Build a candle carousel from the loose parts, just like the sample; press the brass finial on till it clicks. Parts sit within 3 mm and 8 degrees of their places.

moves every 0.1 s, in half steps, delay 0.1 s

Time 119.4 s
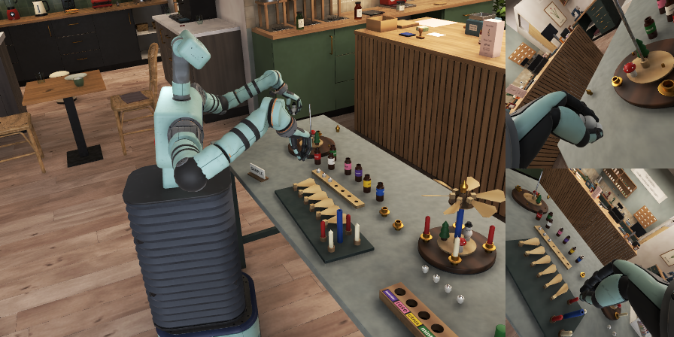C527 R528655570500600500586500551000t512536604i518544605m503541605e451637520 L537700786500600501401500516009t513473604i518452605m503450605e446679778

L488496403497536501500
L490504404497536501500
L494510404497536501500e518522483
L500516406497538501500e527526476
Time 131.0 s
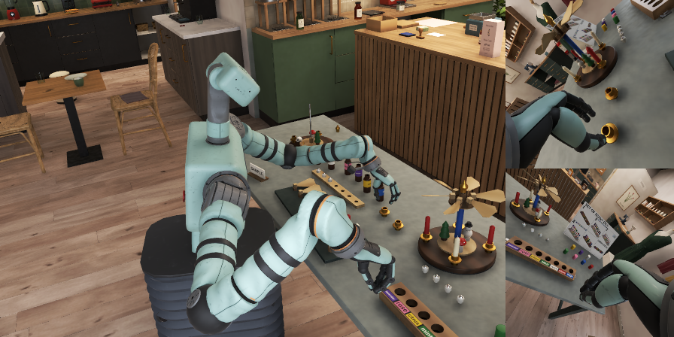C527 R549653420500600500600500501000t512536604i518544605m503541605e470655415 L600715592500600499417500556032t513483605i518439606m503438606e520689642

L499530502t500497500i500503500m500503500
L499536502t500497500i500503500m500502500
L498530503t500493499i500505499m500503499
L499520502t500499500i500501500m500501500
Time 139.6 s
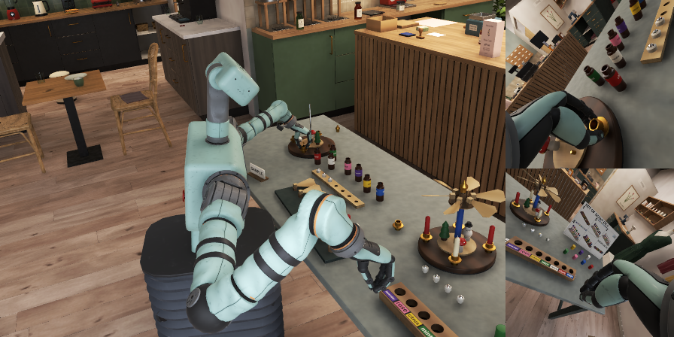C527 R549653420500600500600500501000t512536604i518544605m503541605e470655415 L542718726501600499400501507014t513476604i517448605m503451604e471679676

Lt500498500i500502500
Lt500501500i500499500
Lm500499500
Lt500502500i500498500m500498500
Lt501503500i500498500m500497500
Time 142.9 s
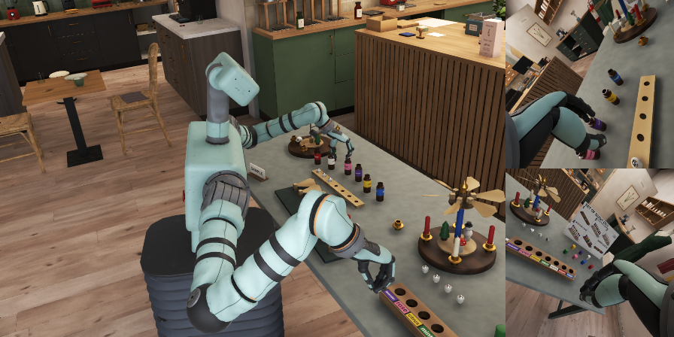C527 R549653420500600500600500501000t512536604i518544605m503541605e470655415 L574698647500600500402500520033t513483604i518437606m503438605e488680673

L536498405498506499500e567514464
L536500405498506499500e566514459
L536502405e566514452
L535504406498504499500e563514448
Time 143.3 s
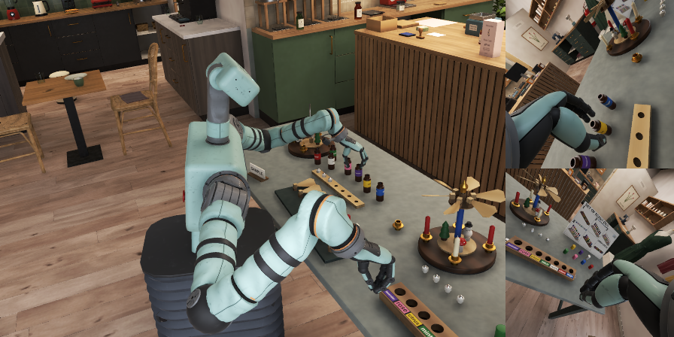C527 R549653420500600500600500501000t512536604i518544605m503541605e470655415 L583698626500600500403500523033t513483604i518437606m503438605e503683664

L533504405498506499500e562512442
L535506406
L536508405500504500500
L535510406500506500500
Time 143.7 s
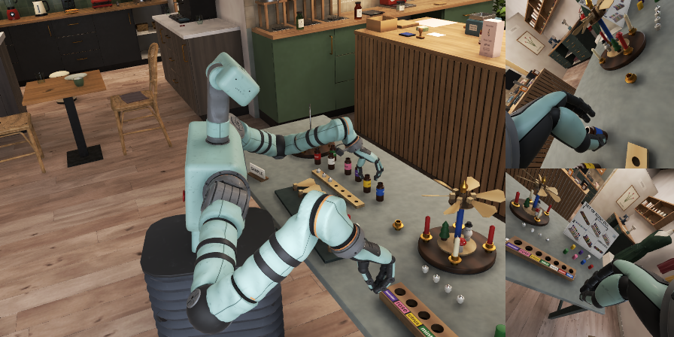C527 R549653420500600500600500501000t512536604i518544605m503541605e470655415 L592700605500600500403499526033t513483604i518437606m503438605e517684651

L534512408
L534518408499504497500
L533522410499506497500
L528528421
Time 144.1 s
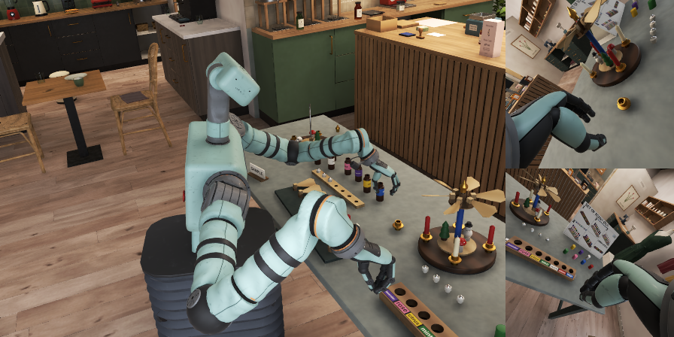C527 R549653419500600500600500501000t512536604i518544605m503541605e470655415 L600704583499600501405499530033t513483604i518437606m503438605e527684635

L524534435498504499500
L516532460
L506528483
L500516496
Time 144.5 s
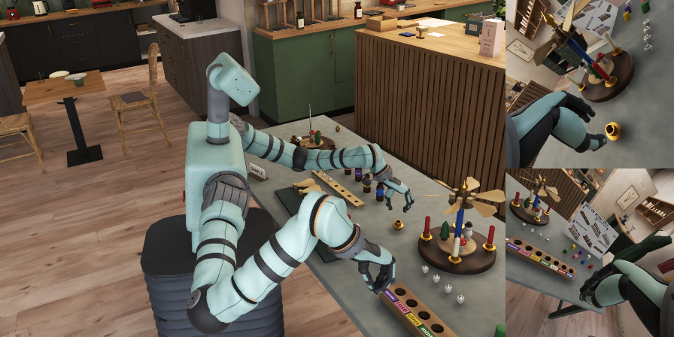C527 R549653419500600500600500501000t512536604i518544605m503541605e470655415 L606712570500600500405499532033t513483604i518437606m503438605e530685626

hold
hold
L498498503
hold
hold
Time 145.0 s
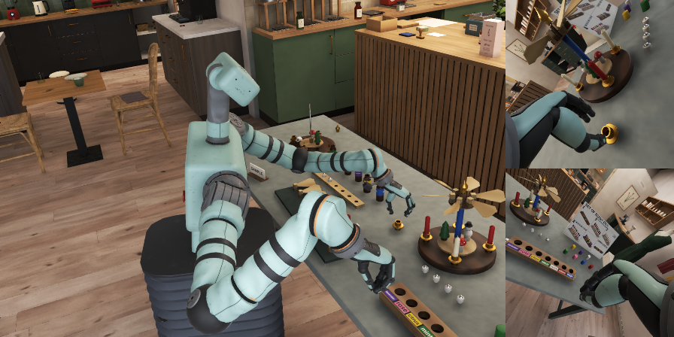C527 R549653419500600500600500501000t512536604i518544605m503541605e470655415 L606713570500600500405500532033t513483604i518437606m503438605e529686626

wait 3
L498496503
hold
hold
L498508503t500498500i500503500m500502500
L498522503t500497500m500501500
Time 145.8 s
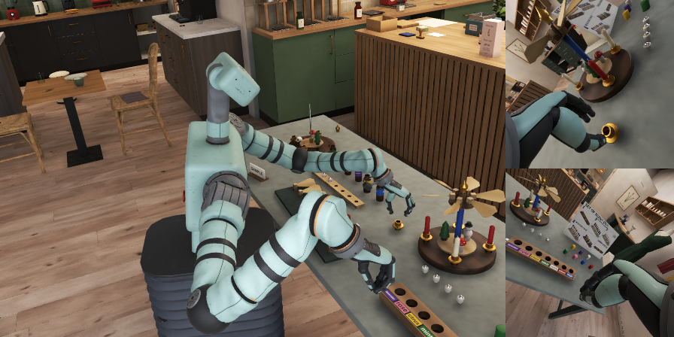C527 R549653419500600500600500501000t512536604i518544605m503541605e470655415 L606714571500600500405500532032t513483604i518438606m503438605e529686626

L498530503t500493499i500505499m500503499
L498534503t500499500i500502500m500501500
L499530502t500495499i500504499m500503499
L499520502t500501500i500500501m500501500
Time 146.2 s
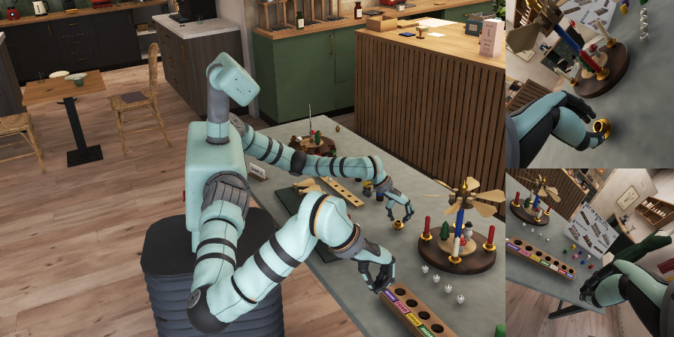C527 R549653419500600500600500501000t512536604i518544605m503541605e470655415 L606722571500600500405500532025t513479604i518442605m503440605e527689626

L497508501t500497500i500502500
Lt500502501i500499501
L498498503i500499500
Lt500500501i500504500m500502501
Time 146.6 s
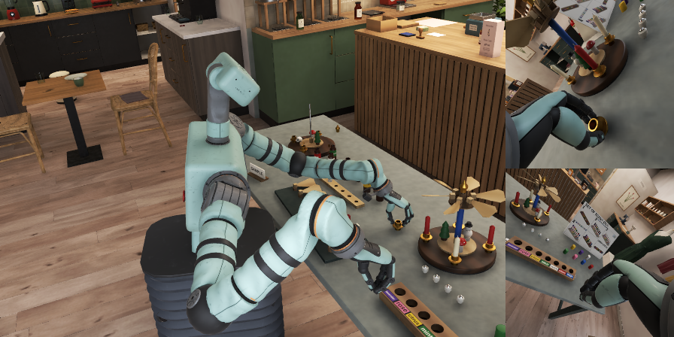C527 R549653419500600500600500501000t512536604i518544605m503541605e470655415 L606723571500600500405500532024t513479604i518442606m503441605e527689626

Lt500495500i500507499m500504500
Lm500505500
Lt500494500i500504500m500506500
Lt500500499i500501500m500505500
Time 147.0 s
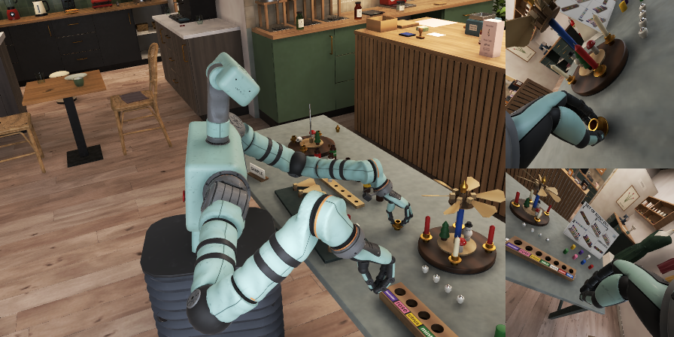C527 R549653419500600500600500501000t512536604i518544605m503541605e470655415 L606723571500600500405500532017t513477605i518447606m503446605e527689626

Lt500501500m500505500
Lm500505500
Lm500505500
hold
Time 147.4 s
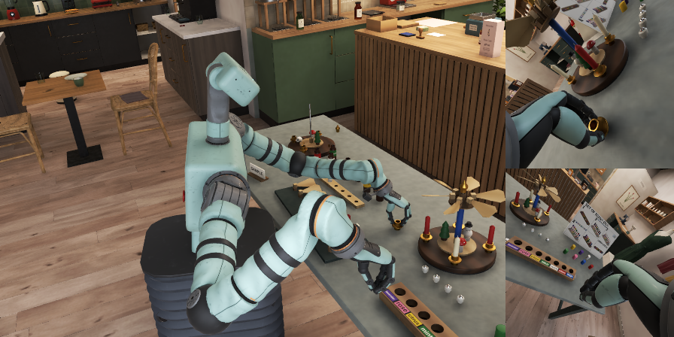C527 R549653419500600500600500501000t512536604i518544605m503541605e470655415 L606723571500600500405500532016t512478605i518447606m503451606e527689626

Lt501492498i500504499m500500499
Lt501487497i500507498m501500499
Lt501491498i500504499
Lt501492498i499505498
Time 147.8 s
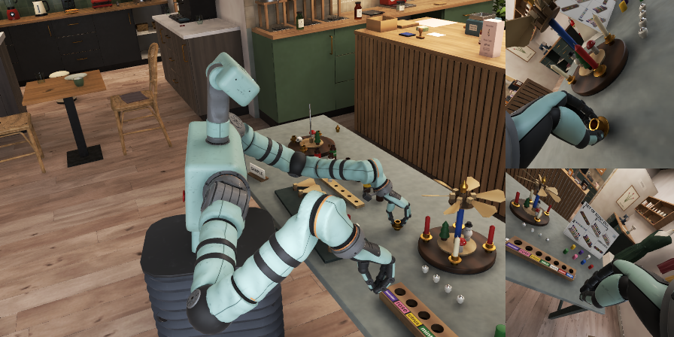C527 R549653419500600500600500501000t512536604i518544605m503541605e470655415 L606723571500600500405500532013t513476604i518448605m504451605e527689626

Lt501491498i499506498m500502499
Li499507498m500503499
hold
Lm500502499
L497494501
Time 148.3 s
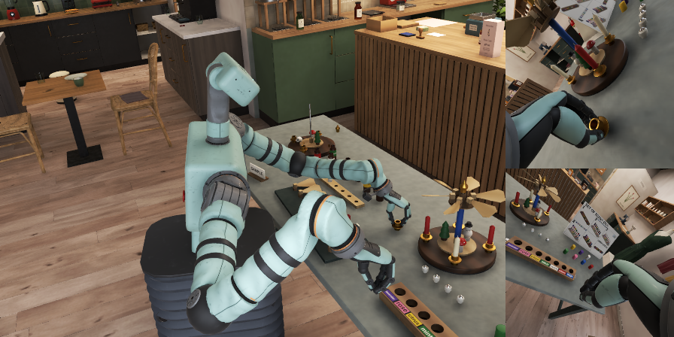C527 R549653419500600500600500501000t512536604i518544605m503541605e470655415 L606723571500600500405500532013t513476605i518448605m504452605e527689626

L499480502
L499462506500496500500
L497440517500490500500
L494424532500484500500
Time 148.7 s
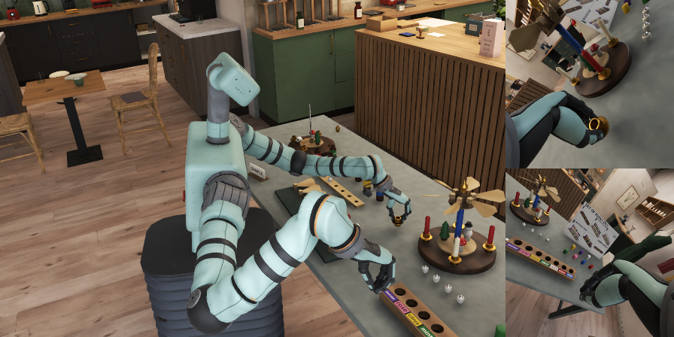C527 R550653419500600500600500501000t512536604i518544605m503541605e470655415 L606716573500600500404500529013t513476605i517448605m504452605e528687627

L492422554500480500500t501490497
L492426573500480500500t501489496i500508497m500502499
L489436585500480500500t501487496i500509497m500503499
L488446594500478500500i500510497
